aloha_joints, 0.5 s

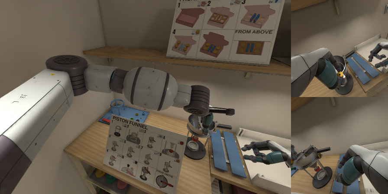R joints 58 100 -80 119 17 1 125, 518 -445 175, 27 71 -65, 93 -36 0, 10, tips 21 37 153, 23 80 154, 8 54 93. L joints 107 15 -100 110 56 -59 89, 569 -247 269, -9 -23 -97, -92 39 -1, 10, tips 22 -35 153, 24 -75 155, 9 -55 82. Torso joints 553. Base. Camera 139 10 695, 85 9 -52, 10 -99 0
[1.871, 0.267, -1.748, 1.927, 0.985, -1.038, 1.555, 0.08, 0.022, -0.035, 0.153, 0.024, -0.075, 0.155, 0.009, -0.055, 0.082, 1.006, 1.740, -1.401, 2.081, 0.293, 0.017, 2.178, 0.08, 0.021, 0.037, 0.153, 0.023, 0.080, 0.154, 0.008, 0.054, 0.093, 0.553, 0.000, 0.000, 0.000]

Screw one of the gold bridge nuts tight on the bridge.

[1.857, 0.304, -1.756, 1.762, 1.543, -0.703, 0.568, 0.00, 0.022, -0.041, 0.152, 0.025, -0.069, 0.153, 0.009, -0.055, 0.081, 1.000, 1.737, -1.398, 2.079, 0.293, 0.015, 2.178, 0.08, 0.021, 0.036, 0.153, 0.023, 0.080, 0.154, 0.008, 0.054, 0.093, 0.553, 0.000, 0.000, 0.000]
